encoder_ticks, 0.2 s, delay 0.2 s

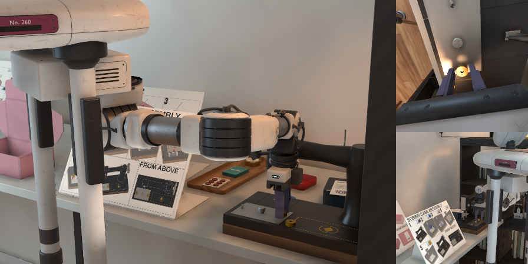R joints 84 98 -96 123 93 -80 -83, 613 -159 926, 0 0 -100, 85 52 0, 32. Torso joints 681. Base. Camera -306 -1257 1505, 50 82 -26, 85 -52 0
3006,3161,953,3450,3107,1135,1102,32,681,0,0,2048

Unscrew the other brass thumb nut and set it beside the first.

3003,3172,944,3450,3110,1146,1703,32,681,0,0,2048
